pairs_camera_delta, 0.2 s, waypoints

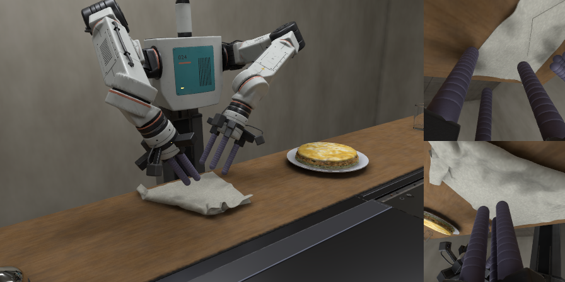R -49 86 756, 45 72 53, -71 65 -28, 14. L 5 68 872, -42 90 -7, -4 -10 -99, 63. Camera 360, -5 -95 -29

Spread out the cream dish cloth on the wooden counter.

R: position x=+44 y=+3 z=+21 rotation rx=+2.8 ry=+0.2 rz=-6.3 | L: position x=+1 y=+2 z=-6 rotation rx=+4.0 ry=-2.7 rz=+4.8 grip=-1
